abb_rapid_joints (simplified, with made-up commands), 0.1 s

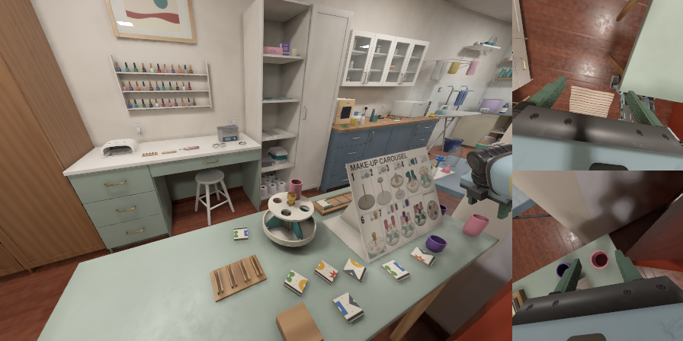R joints 143 79 -118 39 68 -76 -113, 350 -901 119, -13 -51 -85, -97 24 0, 62. L joints 139 91 -88 127 -78 107 -142, 344 428 169, 1 0 -100, 0 -100 0, 110. Torso joints 362. Base. Camera 215 -34 474, 83 -33 -44, -37 -93 0
T_ROB_R: MoveAbsJ [142.8,78.6,-118.0,39.2,68.4,-76.3,-112.8], v10, fine, tool0;
T_ROB_R: g_MoveTo 62.2;
T_ROB_L: MoveAbsJ [139.3,91.1,-87.8,127.3,-77.5,106.6,-142.1], v10, fine, tool0;
T_ROB_L: g_MoveTo 110.0;
Set_torso [361.5];
Set_base [0.0,0.0,0.0];

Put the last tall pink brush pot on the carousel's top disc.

T_ROB_R: MoveAbsJ [142.0,78.6,-118.0,38.5,68.8,-74.8,-113.9], v40, fine, tool0;
Set_base [-0.1,0.0,0.0];
